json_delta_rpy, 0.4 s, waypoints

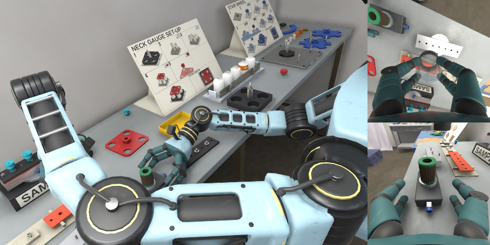R 506 176 37, 0 94 -34, 100 0 0, 89, tips 19 -53 131, 19 53 131, -19 53 131, -19 -53 131. L 551 377 165, 0 0 -100, -35 94 0, 27, tips 20 22 130, 19 -21 130, -19 -24 130, -19 25 130. Base. Camera 28 540 608, 58 -60 -56, -76 -65 -9

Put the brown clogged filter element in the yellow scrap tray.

{"right": {"position": {"x": -1.1, "y": 22.1, "z": 40.4}, "rotation": {"roll": -8.8, "pitch": 0.6, "yaw": -8.1}, "thumb": {"thumb_x": 0.0, "thumb_y": -0.2, "thumb_z": 0.0}, "index": {"index_x": 0.0, "index_y": 0.4, "index_z": -0.1}, "middle": {"middle_x": 0.0, "middle_y": 0.4, "middle_z": -0.1}, "ring": {"ring_x": 0.0, "ring_y": -0.2, "ring_z": 0.1}}, "left": {"position": {"x": 0.0, "y": -0.1, "z": -0.1}, "rotation": {"roll": 0.2, "pitch": -0.1, "yaw": 0.0}, "grip": 0.10, "thumb": {"thumb_x": -2.0, "thumb_y": -17.5, "thumb_z": -5.9}, "index": {"index_x": 2.5, "index_y": 30.5, "index_z": -15.0}, "middle": {"middle_x": 2.0, "middle_y": 35.0, "middle_z": -18.0}, "ring": {"ring_x": 2.0, "ring_y": -36.0, "ring_z": -19.0}}, "base": {"forward": -0.1, "left": -0.1, "turn_left": 0.0}}
